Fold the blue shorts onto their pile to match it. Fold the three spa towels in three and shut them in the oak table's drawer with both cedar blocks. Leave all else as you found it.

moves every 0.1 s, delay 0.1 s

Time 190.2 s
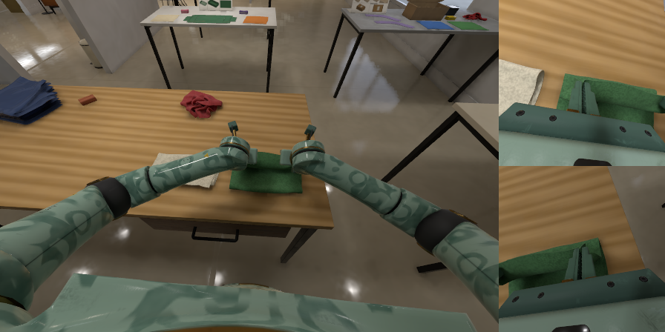C553 R545628353505577564600500492004e600589274 L498628356506577564600499492004e430589291

R500503496503500500500 L499503496503500500500
R499505491506500499500 L499505491506500500500
R499507488508500499500 L499506489508500499500
R499506489508500499500 L499506489508500499500
R499507489507500499500 L499507490508500500500
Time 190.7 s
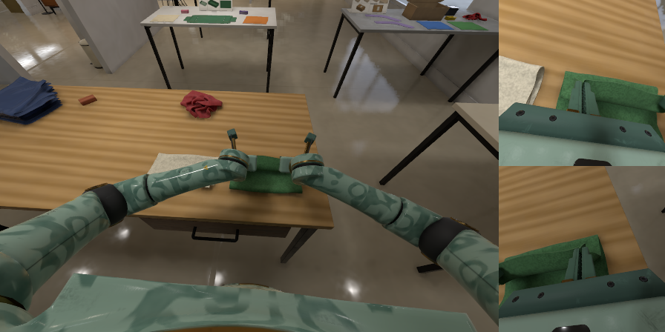C553 R544630350505571570600500492004e601591271 L498631353507571570600499491004e428591288

R499507489507501499500 L499507490507500500500
R499507489508501500500 L498506489507499499500
R499506489508500500500 L498506489507499499500
R499506489508500499500 L499506489508500500500
R499506489507500499500 L499506489508500500500
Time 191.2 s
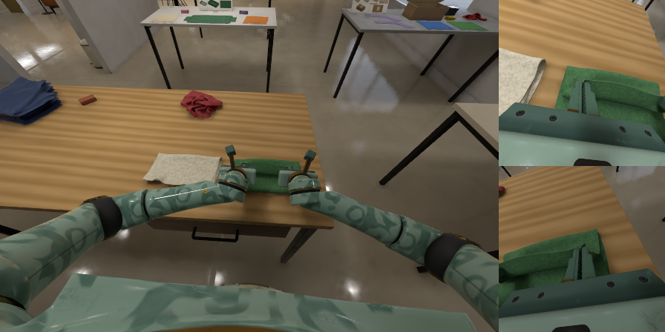C553 R544634344506561579600501492004e603595265 L498634347507561579600500492004e426596282

R499506489507500499500 L499507489507500499500
R499506489508500499500 L499506489507500499500
R499507489508500499500 L499506489508500500500
R499506490507500499500 L499505490507500500500
R499504493504500500500 L499504493504500500500
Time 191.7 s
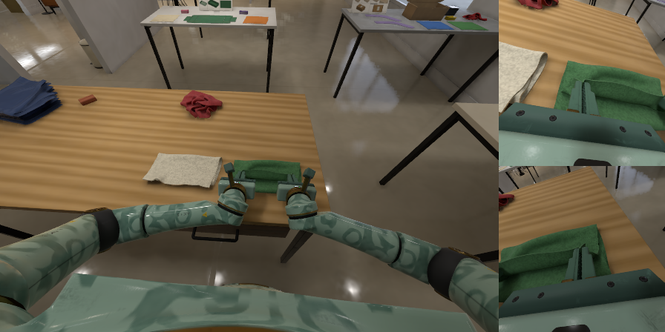C553 R543638338507548587600500492004e603600258 L497638341508548587600500491004e424600276

hold
hold
hold
R501499499500500500510 L499500500500500500510
R501500498500500499512 L499500499501500499512
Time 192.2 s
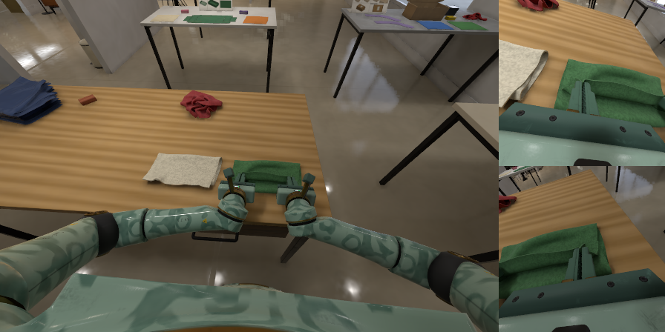C553 R543638338507547588600501492004e603600257 L497638340508547588600500491004e424600276

R501500497 L498500498
R501500496500500500509 L498500497500499500509
R502500495499500500500 L497500496499499500500
R503501494498500500509 L497500494498500500510
R503500493498500500500 L496500493498500500500
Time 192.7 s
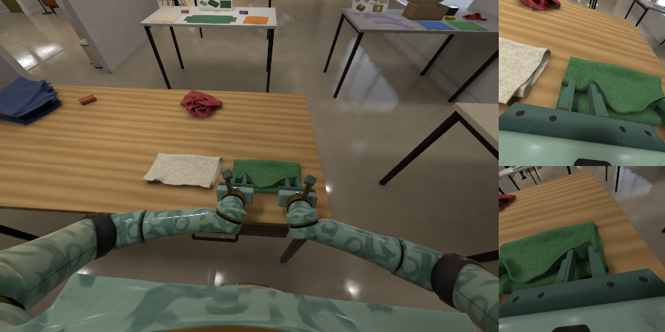C553 R544639335507548587600500492034e604600256 L496639339507548588600500492035e422601274

R502500492498500501500 L496500492497500501500
R501500490496500501500 L497500491496500501500
R501500490494500500504 L497499491495500500503
R500499490494500500500 L498499490494500500500
R500499490494500500500 L498499490494500501500
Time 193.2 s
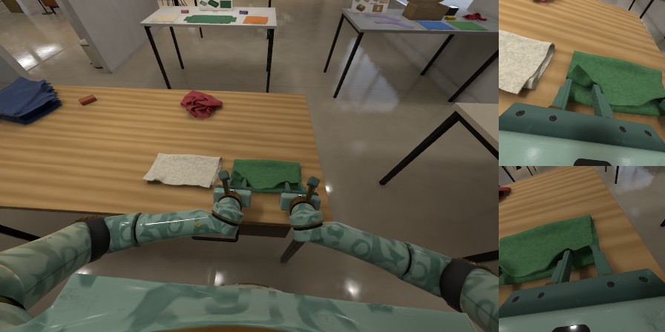C553 R545639331507554584600500492038e606600254 L494639334507554584600500492038e421601273

R503497490494501501500 L495498491494500501500
R506494490494501501500 L491495492493500501500
R511491490492500501500 L485491493492500501500
R516487489490500501503 L479487493491500501503
R520483489489500501500 L474483494490500501500
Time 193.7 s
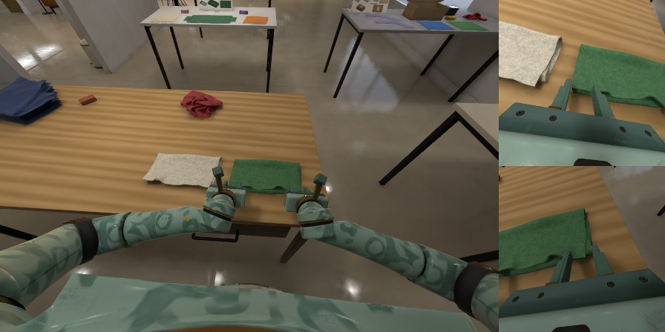C553 R550635325506566575600500491040e611597252 L488635329506566575600500492040e414599271

R523481489489500500500 L471481495489500501500
R524480489490500500500 L469480495489500501500
R524480489490500501500 L469480495489500501500
R524480489489500501500 L469480495489500501500
R524480489489501501500 L469480496490500501500
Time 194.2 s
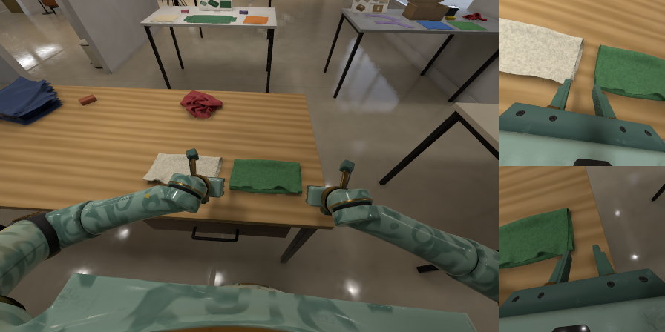C553 R561626319505578562600500492041e620589251 L474626326506578562600500491041e403591271

R525480490489501501500 L469480496490500501500
R525479489489500501500 L469480495489499501500
R525479489489500501500 L469480495489499502500
R523481490490500500500 L471481495490500502500
R514488494494501500500 L482489497493500501500
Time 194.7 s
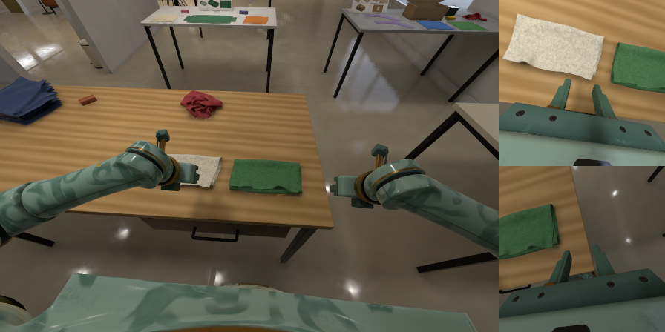C553 R574615314504589546600500492041e631576249 L457615323504589546600500492041e390578271

R505495497497501500500 L493496499
hold
hold
hold
R500500500 B501504500
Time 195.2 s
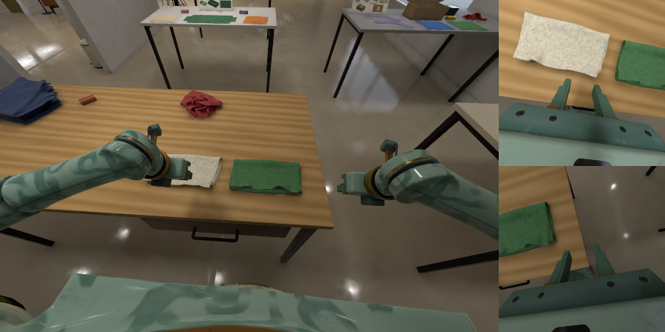C553 R576613313504591542600500491041e633572249 L454613323504591542600500492041e387573270

B504511500
B506518500
B509526499
B512533499
B514540499
